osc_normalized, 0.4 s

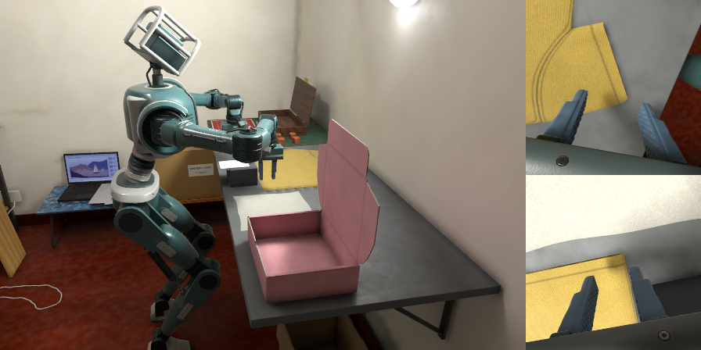R 404 -159 58, -1 0 -100, -100 1 1, 36. L 324 154 65, 0 0 -100, -100 1 0, 56. Base. Camera 105 -1511 666, 19 90 -40, 98 -20 0

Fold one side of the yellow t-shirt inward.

[0.027, 0.006, -0.164, 0.000, 0.000, 0.000, 0.34, 0.048, 0.012, -0.184, 0.003, 0.002, -0.001, 0.32, 0.000, 0.000, 0.000]
